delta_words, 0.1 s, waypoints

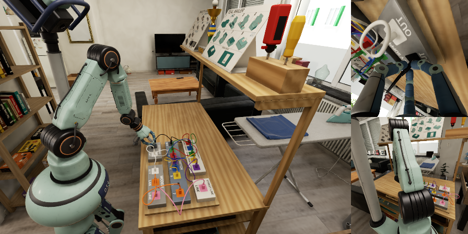R -141 683 843, 51 85 11, -51 20 84, 10, tips 0 -13 146, 11 5 146, -11 7 146. Base. Camera 1580, 0 50 87, 100 0 0

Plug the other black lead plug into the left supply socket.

R away 1 tipaway 0 close 10t499508496i500498499m505493497
